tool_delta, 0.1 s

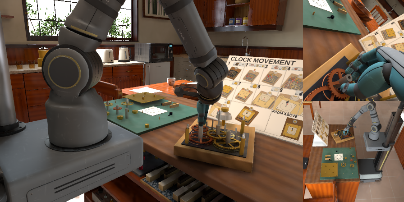R 162 247 666, -2 99 11, 31 -10 95, 16, tips 12 25 105, 20 54 105, 5 53 105. Base. Camera 323, 0 26 97, 100 -1 0

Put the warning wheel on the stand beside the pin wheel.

R509508470500500500499t500500500i500500500m500500500 B500500500
